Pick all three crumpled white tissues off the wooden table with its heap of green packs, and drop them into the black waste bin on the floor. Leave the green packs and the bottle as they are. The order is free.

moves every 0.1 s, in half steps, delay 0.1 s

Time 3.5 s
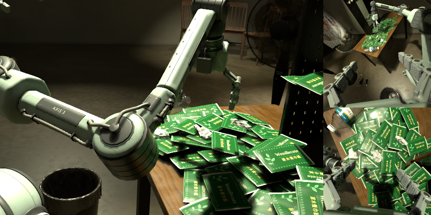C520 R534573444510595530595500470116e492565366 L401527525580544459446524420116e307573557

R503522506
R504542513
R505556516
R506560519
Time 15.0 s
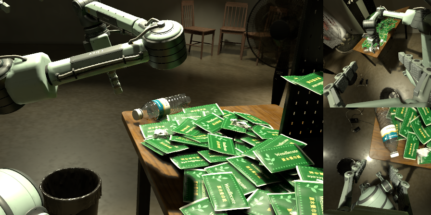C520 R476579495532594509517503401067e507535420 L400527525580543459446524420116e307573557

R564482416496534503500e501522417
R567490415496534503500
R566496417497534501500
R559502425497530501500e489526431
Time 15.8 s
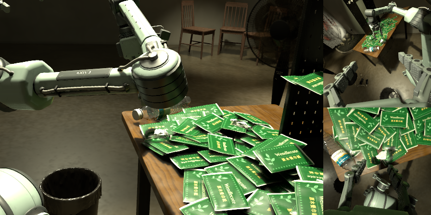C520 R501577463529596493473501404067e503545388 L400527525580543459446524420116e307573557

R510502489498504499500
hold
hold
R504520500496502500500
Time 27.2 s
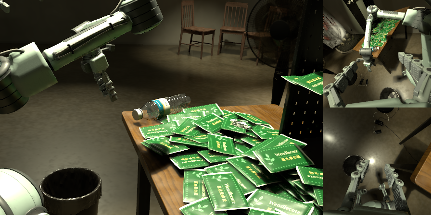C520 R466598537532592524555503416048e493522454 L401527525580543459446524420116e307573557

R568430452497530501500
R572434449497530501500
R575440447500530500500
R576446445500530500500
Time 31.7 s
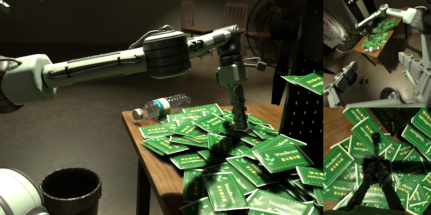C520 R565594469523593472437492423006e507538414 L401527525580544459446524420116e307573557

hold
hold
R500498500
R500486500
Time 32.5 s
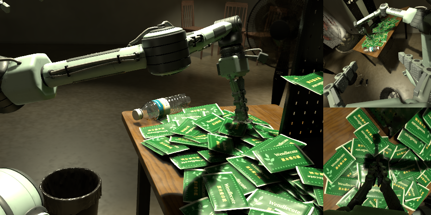C520 R564585470523593472437492423002e506536415 L401527525580544459446524420116e307573557

R478440516
R474450520
R475464518
R486482510
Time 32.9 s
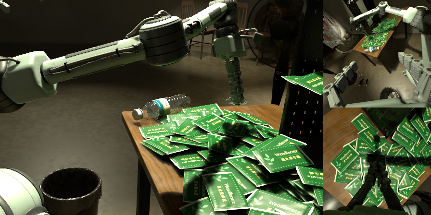C520 R559574473523593472437492423002e505531417 L401527525580544459446524420116e307573557

hold
hold
hold
hold
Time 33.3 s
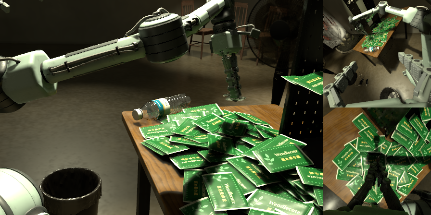C520 R559574474523593472437492423002e505531417 L401527525580544459446524420116e307573557

R476498515500492500500
R451494533500484500500e494488495
R433488546501476498500
R425488553503472499500
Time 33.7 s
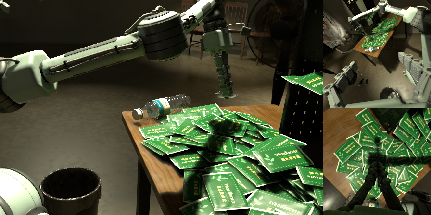C520 R549572480527593475446493416002e504529417 L401527525580544459446524420116e307573557

R419490557502472501500
R414490561502470501500
R411494562502468501500e492480523
R411498562502470501500e491478527
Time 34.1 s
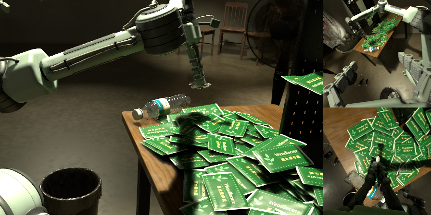C520 R531570493532593483467494406002e503526420 L401527525580544459446524420116e307573557

R411502562502470501500e491482531
R411508562502468501500e491486534
R414514561502468501500e492488537
R414518561504470502500e490488540
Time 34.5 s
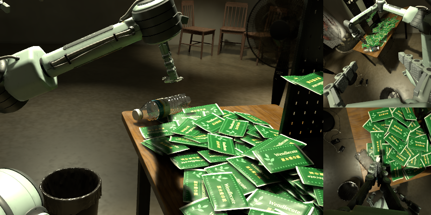C520 R511572507536593492490495401002e501522428 L401527525580544459446524420116e307573557

R415526559504470502500e489492544
R416530558502470501500e489494546
R418536559502468501500e488496548
R420544558502468501500
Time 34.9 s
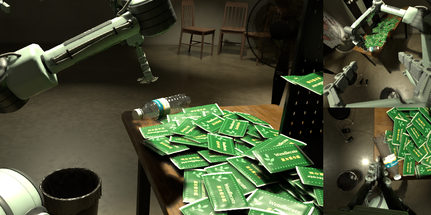C520 R492578520537593501513496401001e498520439 L401527525580544459446524420116e307573557

R422550554502470501500
R425554553504470502500
R426560551504468502500
R428564551504468500500
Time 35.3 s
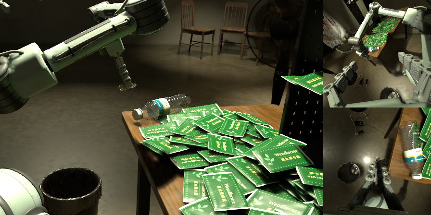C520 R475590532535593511536497407001e495523451 L401527525580544459446524420116e307573557

R432568548503468499500e483518554
R436572545502468501500e481520553
R439576543502470501500
R442580542504470500500
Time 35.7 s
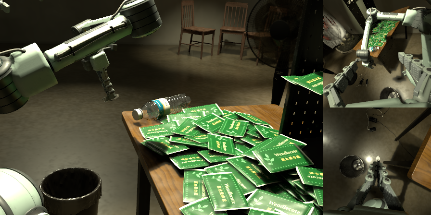C520 R461606542532593520557498418001e491528464 L401527525580544459446524420116e307573557

R445582541504468500500
R446584539502468501500
R446584539502468501500
R447584540504468500500e477544544
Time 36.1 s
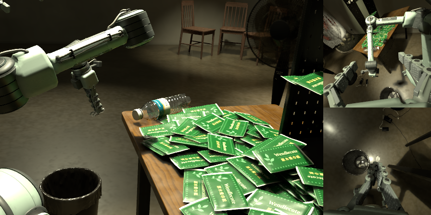C520 R448624550526592528575499433001e486538475 L401527525580544459446524420116e307573557

R447584540504468500500e471546546
R448584538503470499500e471548543
R447584538503470499500
R446584539503468499500
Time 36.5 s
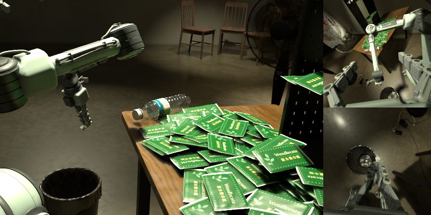C520 R436643559520592535588499452001e479548486 L401527525580544459446524420116e307573557

R446584539503468499500
R448582538504468500500
R452576536504472502500e464552526
R458568532502476501500e463544524
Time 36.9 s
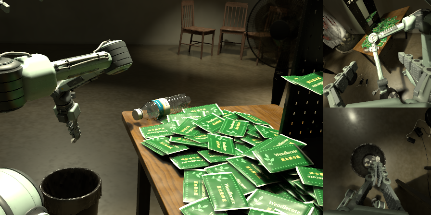C520 R423660567511591539596500474001e471561493 L401527525580544459446524420116e307573557

R468552526503480499500
R479538518503484499500
R490520511
hold
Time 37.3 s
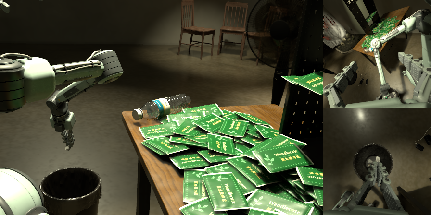C520 R418669571506591541599500485001e465568496 L401527525580544459446524420116e307573557

hold
hold
hold
R502500501
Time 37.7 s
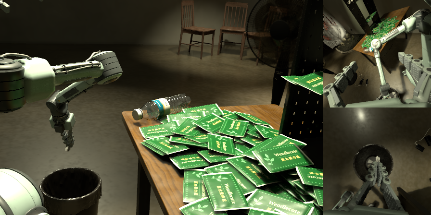C520 R418669571506591541599500485001e466567496 L401527525580544459446524420116e307573557

hold
R504502502
hold
hold
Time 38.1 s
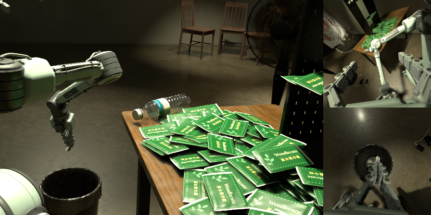C520 R418669571507591541599500485001e466568496 L401527525580544459446524420116e307573557

hold
hold
hold
hold
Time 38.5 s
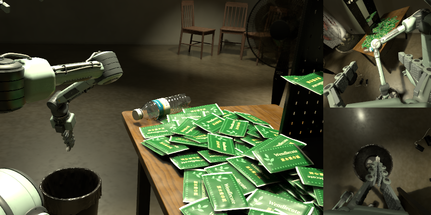C520 R418669571507591541599500485001e466568496 L401527525580544459446524420116e307573557

hold
hold
hold
R500500500500500500540
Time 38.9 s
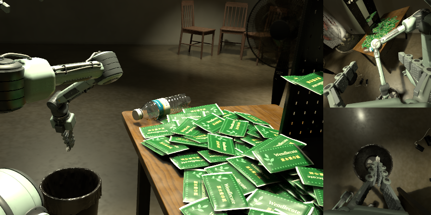C520 R418669571507591541599500485001e466568496 L401527525580544459446524420116e307573557

R500500500500500500540
R500500500500500500540
R500500500500498500540
R500500500500498500540
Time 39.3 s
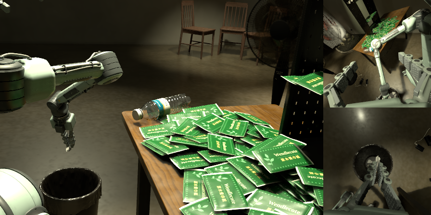C520 R418669571506591541599500485016e466568496 L401527525580544459446524420116e307573557

R500500500500500500540
R500498500500500500531
hold
R500500500
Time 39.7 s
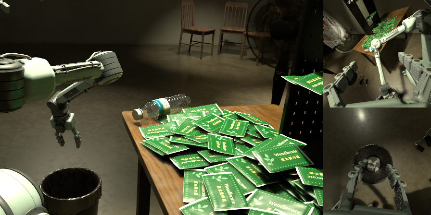C520 R418669571506591541599500485060e466568496 L401527525580544459446524420116e307573557

hold
hold
hold
hold
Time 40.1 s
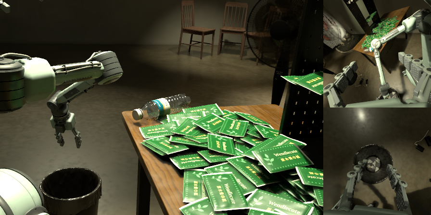C520 R418669571506591541599500485060e466568496 L401527525580544459446524420116e307573557

hold
R498500499
hold
hold
